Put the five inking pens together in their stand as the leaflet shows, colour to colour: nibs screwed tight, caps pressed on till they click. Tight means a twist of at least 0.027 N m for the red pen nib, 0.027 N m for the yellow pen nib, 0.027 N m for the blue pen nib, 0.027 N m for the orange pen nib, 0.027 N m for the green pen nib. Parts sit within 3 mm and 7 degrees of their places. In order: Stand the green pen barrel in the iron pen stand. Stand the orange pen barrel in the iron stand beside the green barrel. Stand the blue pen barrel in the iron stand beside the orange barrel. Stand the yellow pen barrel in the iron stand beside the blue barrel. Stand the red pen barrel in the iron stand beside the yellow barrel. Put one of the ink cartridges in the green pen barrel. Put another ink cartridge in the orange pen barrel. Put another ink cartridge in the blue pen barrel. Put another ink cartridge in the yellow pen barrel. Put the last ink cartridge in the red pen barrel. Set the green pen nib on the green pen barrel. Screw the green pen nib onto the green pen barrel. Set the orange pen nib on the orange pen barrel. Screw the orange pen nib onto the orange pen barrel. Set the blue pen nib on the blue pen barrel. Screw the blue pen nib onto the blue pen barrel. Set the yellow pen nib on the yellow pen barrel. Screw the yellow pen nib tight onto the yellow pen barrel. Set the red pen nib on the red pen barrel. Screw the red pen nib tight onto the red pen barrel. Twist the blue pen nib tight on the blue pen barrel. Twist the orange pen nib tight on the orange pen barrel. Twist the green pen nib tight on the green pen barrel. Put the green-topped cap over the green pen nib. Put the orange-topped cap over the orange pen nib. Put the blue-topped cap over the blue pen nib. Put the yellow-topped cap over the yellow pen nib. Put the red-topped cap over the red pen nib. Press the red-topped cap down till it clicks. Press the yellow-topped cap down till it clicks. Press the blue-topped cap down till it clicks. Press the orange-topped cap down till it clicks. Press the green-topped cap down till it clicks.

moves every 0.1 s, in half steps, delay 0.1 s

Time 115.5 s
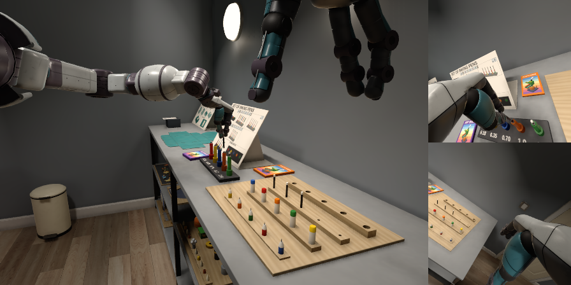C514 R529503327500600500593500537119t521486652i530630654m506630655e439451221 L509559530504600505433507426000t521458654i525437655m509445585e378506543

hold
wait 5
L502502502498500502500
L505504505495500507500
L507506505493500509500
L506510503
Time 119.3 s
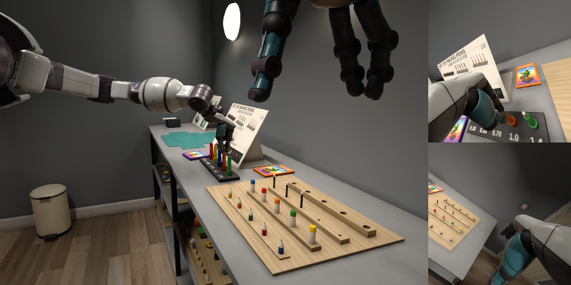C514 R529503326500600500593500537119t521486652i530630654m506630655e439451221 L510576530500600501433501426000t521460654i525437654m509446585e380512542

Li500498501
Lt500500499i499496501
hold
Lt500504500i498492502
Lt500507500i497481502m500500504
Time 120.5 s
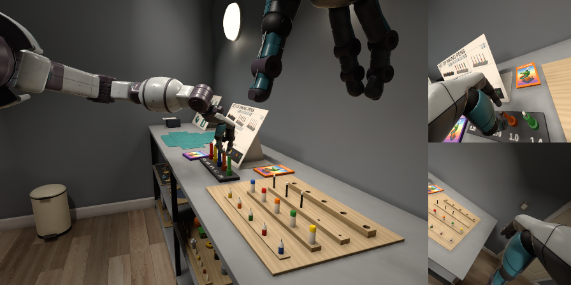C514 R529503326500600500593500537119t521486652i530630654m506630655e439451221 L510576530500600501433501426015t522467653i523419655m509446592e380512542

Lt500497500
hold
L500498500
L500484500
L500466498
L506454489
L516454474
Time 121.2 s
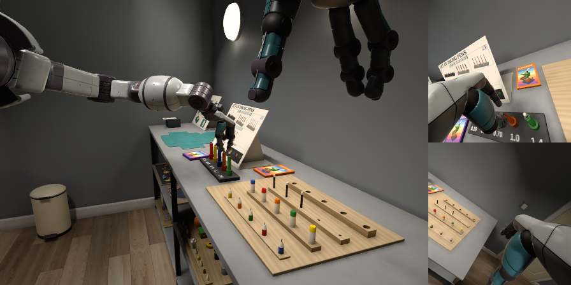C514 R529503327500600500593500537119t521486652i530630654m506630655e439451221 L510572530500600501433501426012t522465653i523419655m509446592e380510542

L534466444e550494491
L549480418502500500500e571502483
L560490399502500498500e588512474
L565496396e593516468
L565498396e594516464
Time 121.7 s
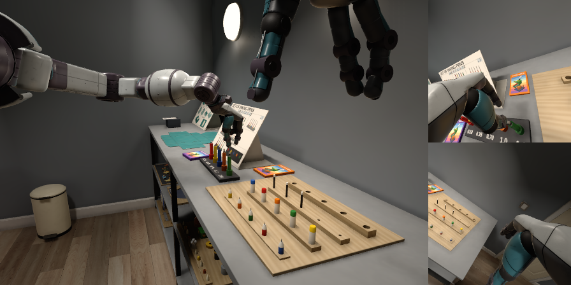C514 R529503326500600500593500537119t521486652i530630654m506630655e439451221 L521566512501600502433502426012t522465653i523419655m509446592e397511538

L560502397502500498500e594516458
L560502397e593516454
L560504397e592514450
L560506397e592516444
L562506397502500498500e589514439
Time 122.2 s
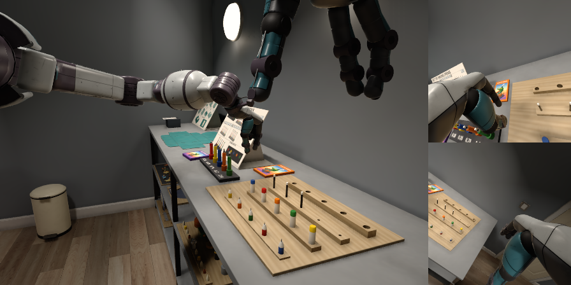C514 R528503327500600500593500537119t521486652i530630654m506630655e439451221 L536566487502600503433503426012t522465653i523419655m509446592e421515526

L562506397e588512435
L560508397e586512431
L560512397501498496500e582512428
L560514397e579512424
L560518397e574512419
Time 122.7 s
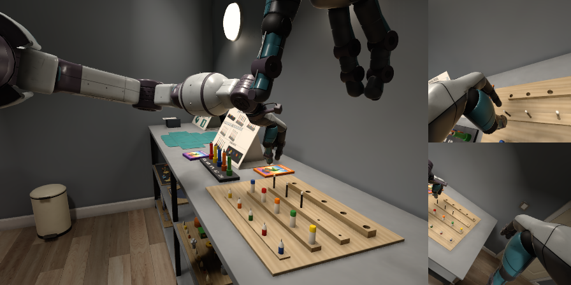C514 R528503326500600500593501537119t521486652i530630654m506630655e439451221 L551568461503600504434505425012t522465653i523419655m509446592e442518508

L558522403502500498500e568512416
L549530418e554514427
L539536437e540518441
L523534461e521518463
L511526479e509514481
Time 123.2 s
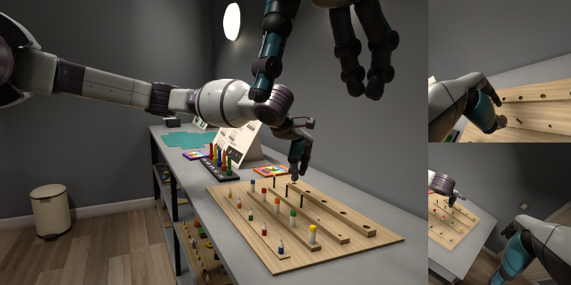C514 R529503326499600500593501537119t521486652i530630654m506630655e439451221 L564575440503600505434506425012t522465653i523419655m509446592e455522491

L503516494
L500514498500500498500
hold
L500504500
hold
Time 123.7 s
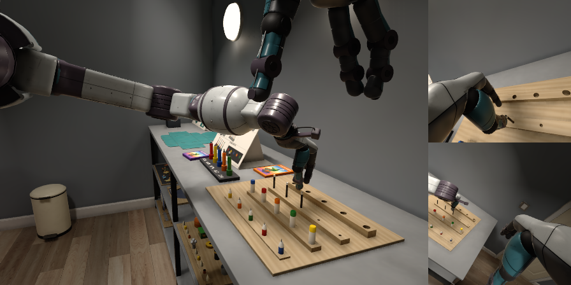C514 R528503327500600500593500537119t521486652i530630654m506630655e439451221 L565578439504600505434507425012t522465653i523419655m509446592e455523490

hold
hold
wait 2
L500512500500502500500
L498524500
L498534500
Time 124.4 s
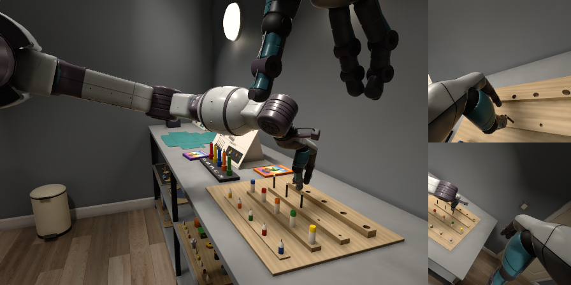C514 R528503326500600500593500537119t521486652i530630654m506630655e439451221 L565580439505600505433507426012t522465653i523419655m509446592e455525490

L500530500
L500526498
L500520500
L500510500
hold
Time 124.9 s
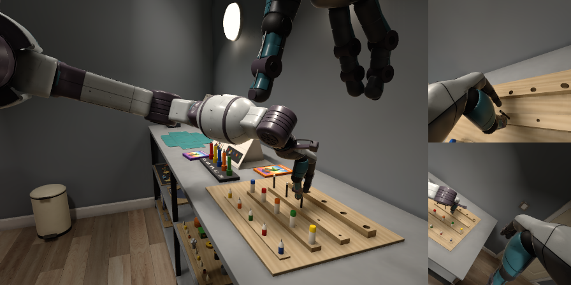C514 R529503326500600500593500537119t521486652i530630654m506630655e439451221 L565587438504600505433507426012t522465653i523419655m509446592e454528489

L500500500
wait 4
Lt499497500i500505500
Lt500495500i501507500
Lt500495500i501507500
Lt500495500i501507500
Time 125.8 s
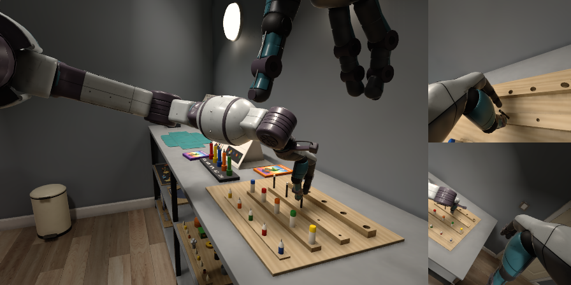C514 R529503326500600500593500537119t521486652i530630654m506630655e439451221 L565587439505600505433507426006t522461653i524424655m509446592e454528489

Lt500495500i501507500
Lt500495500i501507500
Lt500495500i501506500
Lt499497500
Lt500497499i501506498
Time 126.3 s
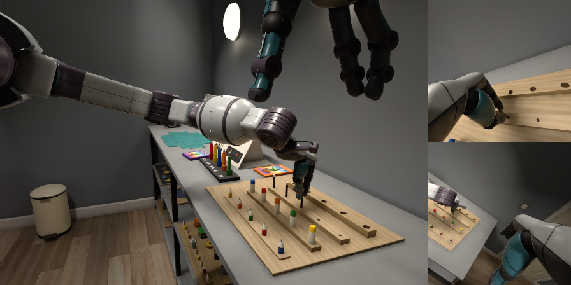C514 R529503326500600500593500537119t521486652i530630654m506630655e439451221 L565587439505600505433507426000t522456654i525432656m509446592e454528489

Lt501492497i501507497m500500497
Lt501490496i501507497m500501496
Li500505498m500500496
Li500504498m500500496
Lt502489497m500500496
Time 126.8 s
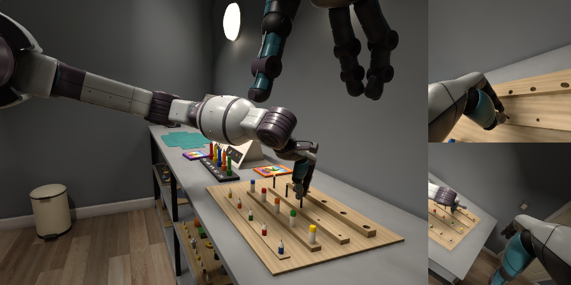C514 R529503326500600500593500537119t521486652i530630654m506630655e439451221 L565587439505600505433507426000t521458653i525437655m509446588e454528489

hold
Lm500500496
hold
L500498500m500500496
L500484500e501486504
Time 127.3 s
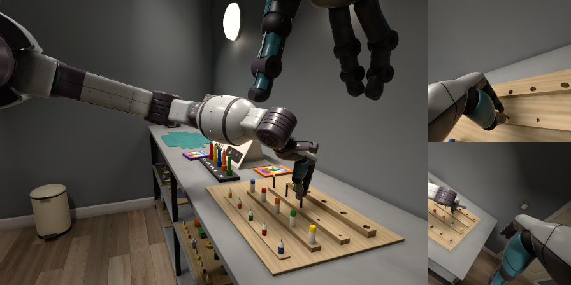C514 R529503326500600500593500537119t521486652i530630654m506630655e439451221 L565587439505600505433507426000t521458653i525437655m509446582e454528489

L500466500i501503498m500499497e503478506
L497440506e502468514
L490428513e497466522
L479416536e484462540
L466422558e468464558
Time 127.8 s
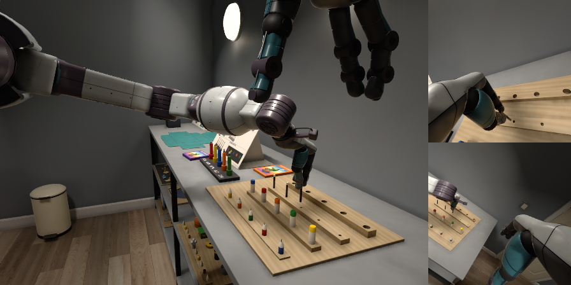C514 R529503326500600500593500537119t521486652i530630654m506630655e439451221 L564574440505600506433507426000t521458653i526437655m509445579e453520494

L455436581e452470574
L449450592e441474577
L444464597e433480578
L446470598e427482575
L444480599e424486572
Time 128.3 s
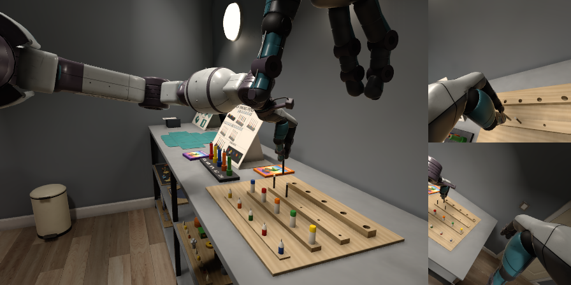C514 R529503327500600500593500537119t521486652i530630654m506630655e439451221 L552561461505600505433508426000t521458653i526437655m509445579e438514513

L444480599e420486568
L442484601t503489497i500503499m500499500e419486564
L442486601e415486559
L442490601e414488555
L444490599e412486551
